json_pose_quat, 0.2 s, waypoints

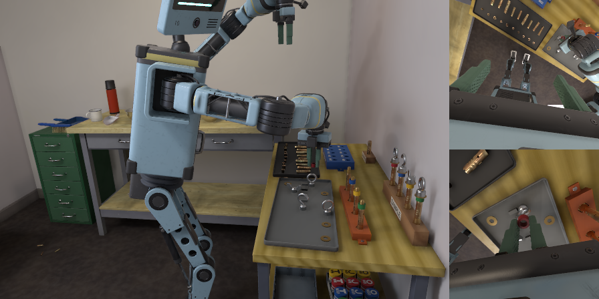R 499 -201 97, -1 0 -100, 82 -57 -1, 18. L 453 26 536, 1 0 -100, 0 -100 0, 110. Base. Camera 72 -1334 558, 8 95 -31, 99 -10 -6
{"right": {"position": [0.499, -0.201, 0.097], "rotation": [0.003, -0.886, -0.465, 0.002], "gripper": 0.018}, "left": {"position": [0.453, 0.026, 0.536], "rotation": [0.001, -1.000, 0.000, -0.004], "gripper": 0.110}, "base": [0.000, 0.000, 0.000]}

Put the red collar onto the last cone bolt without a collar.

{"right": {"position": [0.519, -0.224, 0.115], "rotation": [0.003, -0.923, -0.386, 0.001], "gripper": 0.013}}
